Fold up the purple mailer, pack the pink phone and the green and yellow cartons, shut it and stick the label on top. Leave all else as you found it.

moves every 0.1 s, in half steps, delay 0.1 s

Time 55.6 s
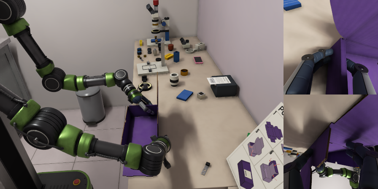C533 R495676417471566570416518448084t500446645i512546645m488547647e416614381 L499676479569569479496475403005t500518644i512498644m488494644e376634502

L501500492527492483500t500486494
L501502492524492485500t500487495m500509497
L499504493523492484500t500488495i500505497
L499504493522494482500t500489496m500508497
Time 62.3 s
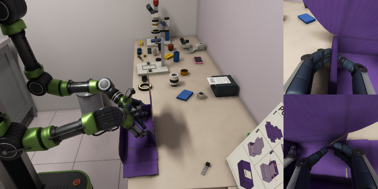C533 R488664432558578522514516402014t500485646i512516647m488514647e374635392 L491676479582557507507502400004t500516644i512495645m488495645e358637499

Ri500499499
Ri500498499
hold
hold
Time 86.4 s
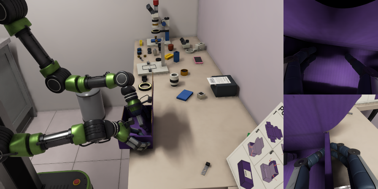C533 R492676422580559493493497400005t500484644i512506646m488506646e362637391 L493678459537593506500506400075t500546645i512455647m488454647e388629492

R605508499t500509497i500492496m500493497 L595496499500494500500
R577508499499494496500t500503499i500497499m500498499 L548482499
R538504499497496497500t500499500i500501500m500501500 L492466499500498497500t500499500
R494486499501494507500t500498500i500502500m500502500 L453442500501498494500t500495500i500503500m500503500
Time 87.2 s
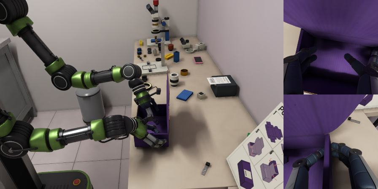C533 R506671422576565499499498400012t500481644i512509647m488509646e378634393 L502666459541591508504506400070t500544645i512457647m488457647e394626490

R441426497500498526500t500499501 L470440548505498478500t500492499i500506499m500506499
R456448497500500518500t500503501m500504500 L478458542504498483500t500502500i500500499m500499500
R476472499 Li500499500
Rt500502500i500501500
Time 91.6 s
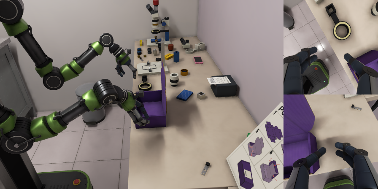C533 R491656435557582494487501401023t500479646i512519646m488520646e378634397 L467653539514597521583500445069t500543645i512458647m488458647e372635508

R452496373503526510500
R452496373502526509500
R451496372502526509500 L497498500
R451496372500526510500
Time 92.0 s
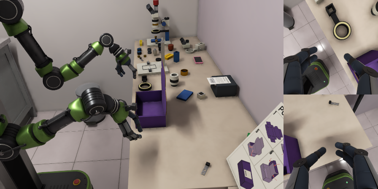C533 R483655414551585488472503404023t500479646i512519646m488520646e370636392 L467653539514597521583500445069t500543645i512458647m488458647e372635508

R452494373502526512500
R452496373503526510500
R452496373503524510500
R451496372502524509500
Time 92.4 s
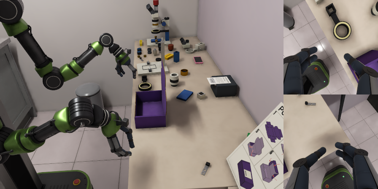C533 R475655392543588482458502409023t500479646i512519646m488520646e363637389 L467653539514597521583500445069t500543645i512458647m488458647e372635508

R452494373502526509500
R452496373502526509500
R452496373503526510500
R451496372502526512500
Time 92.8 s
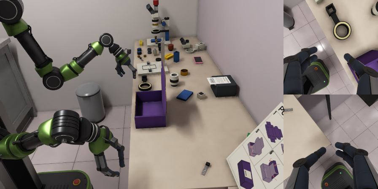C533 R467654370536591479446502416023t500479646i512519646m488520646e360637388 L467653539514597521583500445069t500543645i512458647m488458647e372635508

R455496379500524510500
R467496416501518507500
R481498456
hold
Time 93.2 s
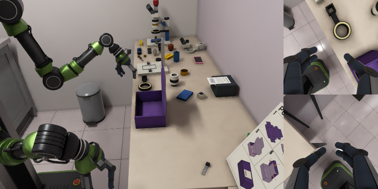C533 R460654352529593476435500424023t500479646i512519646m488520646e361637386 L467653539514597522583500445069t500543645i512458647m488458647e372635508

hold
hold
hold
hold
hold
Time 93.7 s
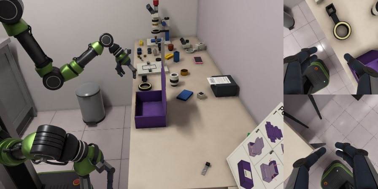C533 R460654351528593475435499424023t500479646i512519646m488520646e362637386 L467653539514597522583500445069t500543645i512458647m488458647e372635508

R499498498
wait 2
R500500500 B501503499
B503508497
B505517493
B508526489
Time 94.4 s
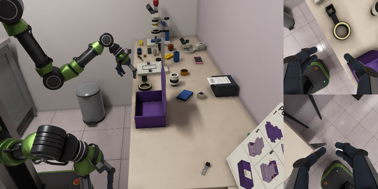C533 R460654351528593476435500424023t500479646i512519646m488520646e362637387 L468653539514597522583500444069t500543645i512458647m488458647e372635509

B511535485
B514542481
B516549478
B519555475
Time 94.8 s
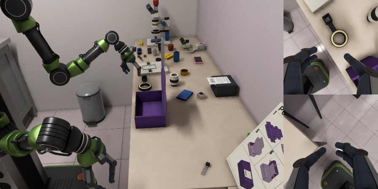C533 R460654360527593474432500427023t500479646i512519646m488520646e364637399 L476653547515597521581500441069t500543645i512458647m488458647e379635521

B521560473
B522564471
B523567470
B523569469
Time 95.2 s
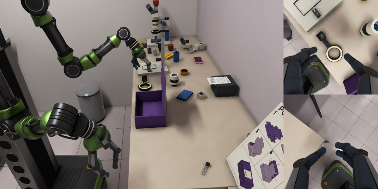C533 R461654375525593472426500433023t500479646i512519646m488520646e368637421 L491653560516597520576500435069t500543645i512458647m488458647e392635541

B524570469
B524569469
B523567470
B521563472
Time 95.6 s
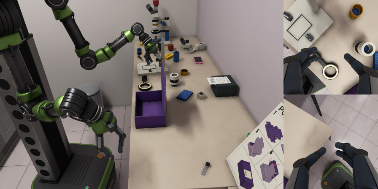C533 R464654393522593470420499439023t500479646i512519646m488520646e375637447 L510653575518597518570500429069t500543645i512458647m488458647e410635564

B520559474
B519554476
B516549478
B514542481
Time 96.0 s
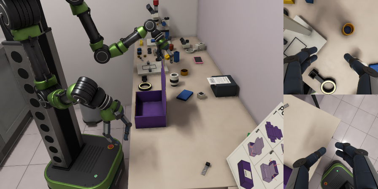C533 R468653408520593468416499446023t500479646i512519646m488520646e384637469 L528653586519597517564500423069t500543645i512458647m488458647e428635583

B511533485
B508525489
B505516493
hold
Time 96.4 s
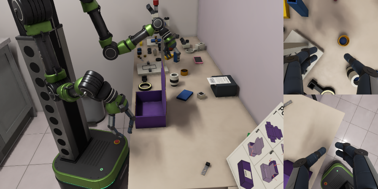C533 R471653417518593467414499450023t500479646i512519646m488520646e389637482 L539653592520597516561500420069t500543645i512458647m488458647e438635593

hold
hold
hold
hold
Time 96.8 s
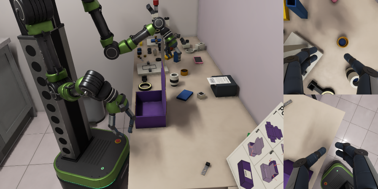C533 R471654417518593468413499450023t500479646i512519646m488520646e390637483 L540653592520597516560500420069t500543645i512458647m488458647e440635595

hold
L527500530497486503500
L555500553494472505500
L575498575491460508500
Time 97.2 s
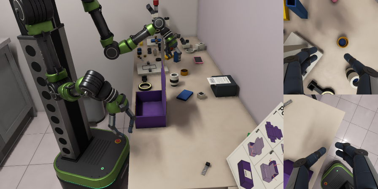C533 R471654418518593467413499450023t500479646i512519646m488520646e390637483 L541653593520597516561500421069t500543645i512458647m488458647e440634595

L582500580491456508500
L583500582489456506500
L582500583489456506500
L582500583488456505500
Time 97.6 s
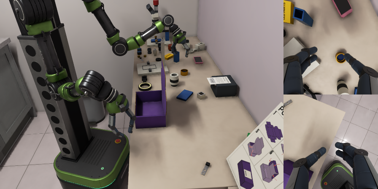C533 R471654417518593467413499450023t500479646i512519646m488520646e390637483 L554654606511598514578500438069t500543645i512458647m488458647e454630598

L582500583490456503500
L582502583490456503500
L582504583490458503500
L582504583490458503500
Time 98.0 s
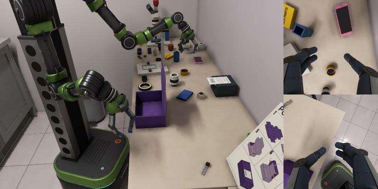C533 R471654418518593467413499450023t500479646i512519646m488520646e390637483 L568654620505599509592499460069t500544645i512458647m488458647e468622604

L582504583488458502500
L582504583488456502500
L578506578490458500500
L553502555493470501500
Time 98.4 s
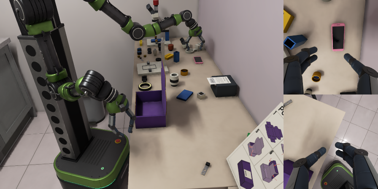C533 R471654418518593467413499450023t500479646i512519646m488520646e390637483 L582655634501600503599500484069t500544645i512458647m488458647e482610612

L526500528
hold
hold
hold
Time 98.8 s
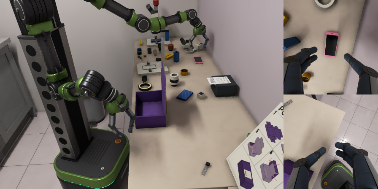C533 R471654418518593467413499450023t500479646i512519646m488520646e390637483 L589656641499600499600501498069t500544645i512458647m488458647e489601616

hold
hold
hold
L499498496
hold
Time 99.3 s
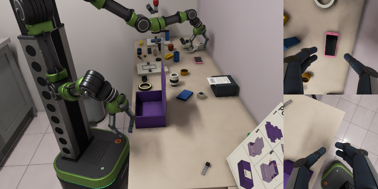C533 R471654418518593467413499450023t500479646i512519646m488520646e390637483 L589656641500600500600500497069t500544645i512458647m488458647e489601616

hold
L497496497
hold
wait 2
L498530478500502500500t500501500i500499500m500499500
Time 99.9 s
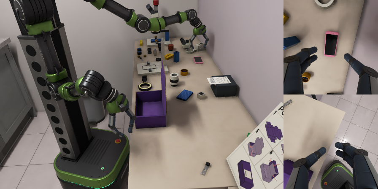C533 R471654418518593467413499450023t500479646i512519646m488520646e390637483 L590656640500600500600500497069t500544645i512458647m488458647e489601615

L498562457500504500500
L496592451
L498598463t500501500i500499500m500499500
L496594480502502499500
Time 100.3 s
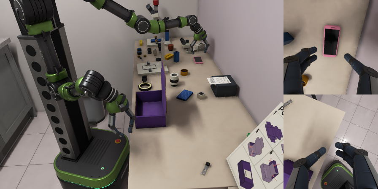C533 R471654418518593467413499450023t500479646i512519646m488520646e390637483 L590667634500600500600500496070t500544645i512457647m488457647e489602613

L497580490
L497552497
hold
hold
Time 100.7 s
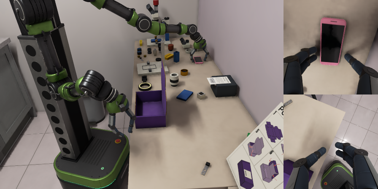C533 R471654418518593467413499450023t500479646i512519646m488520646e390637483 L590680633500600500600500495071t500545645i512457647m488457647e491599613

Lt500496500i500504500m500504500
Lt500495500i500505500m500505500
Lt500495500i500505500m500505500
Lt500495500i500505500m500505500
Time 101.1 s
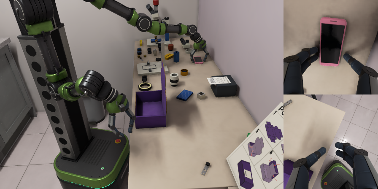C533 R471654418518593467413499450023t500479646i512519646m488520646e390637483 L590680633500600500600500495065t500541645i512459647m488459647e492599613

Lt500495500i500505500m500505500
Lt500495500i500505500m500505500
Lt500495500i500505500m500505500
Lt500495500i500505500m500505500
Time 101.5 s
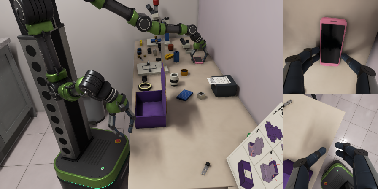C533 R471654418518593467413499450023t500479646i512519646m488520646e390637483 L590680633500600500600500495054t500536646i512464647m488464647e492599613

Lt500497500i500502500m500502500
Lt500492498i500506499m500506499
Lt500486497i500511498m500511498
Lt500484496i500512498m500512498
Lt500484496i500514497m500513497
hold
Lm500514498
Lm500513498
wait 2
L497452500
L496406498
L493372495
